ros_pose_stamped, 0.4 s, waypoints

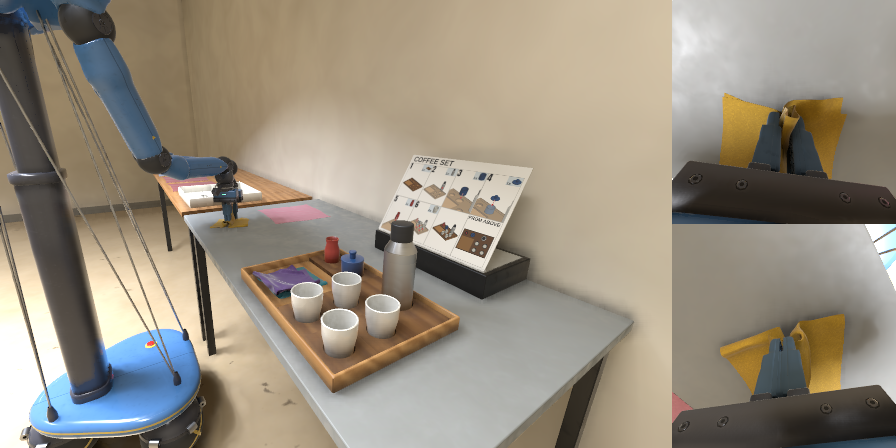R 443 40 843, 0 0 -100, -88 48 0, 2. L 490 131 821, 1 0 -100, 88 -48 1, 13. Base. Camera 106 -1315 1233, 53 80 -30, 84 -55 2
right_pose: {position: {x: 0.4428, y: 0.0401, z: 0.8434}, orientation: {x: 0.510, y: -0.860, z: -0.001, w: 0.001}}
right_gripper: {position: 0.0020}
left_pose: {position: {x: 0.4897, y: 0.1308, z: 0.8211}, orientation: {x: 0.861, y: 0.509, z: 0.002, w: 0.003}}
left_gripper: {position: 0.0134}
base: {forward: 0.0000, left: 0.0000, turn_left: 0.000}

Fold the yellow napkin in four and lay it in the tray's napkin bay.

right_gripper: {position: 0.0008}
left_pose: {position: {x: 0.4901, y: 0.1310, z: 0.8206}, orientation: {x: 0.861, y: 0.509, z: 0.002, w: 0.002}}
left_gripper: {position: 0.0064}
